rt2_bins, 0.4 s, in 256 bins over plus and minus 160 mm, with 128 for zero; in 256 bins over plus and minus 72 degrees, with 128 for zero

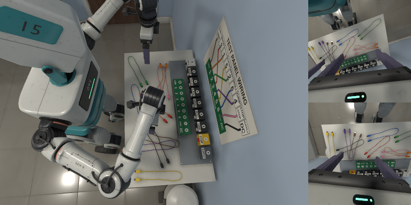R 433 -80 308, 0 0 -100, 0 100 0, 128. L 375 231 408, 0 0 -100, 0 100 0, 128. Base. Camera 455 -290 1069, -3 36 -93, 99 11 1

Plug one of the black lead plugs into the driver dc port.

0 128 128 128 128 128 128 0 128 128 128 128 128 128 0 137 128 111
